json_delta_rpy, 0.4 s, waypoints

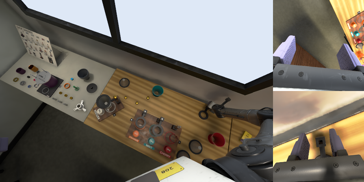R 192 -711 69, 31 -48 -82, -84 -54 0, 46. L 313 410 622, 0 0 -100, 0 -100 0, 94. Base. Head -20 69. Camera 213 -19 962, 34 -12 -93, -34 -94 0

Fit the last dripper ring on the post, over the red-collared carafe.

{"right": {"position": {"x": -2.3, "y": 2.2, "z": -44.2}, "rotation": {"roll": 0.2, "pitch": 0.5, "yaw": -0.5}, "grip": 0.43}, "left": {"position": {"x": 0.0, "y": 0.1, "z": 0.1}}, "head": {"pan": 0.1, "tilt": 0.0}}
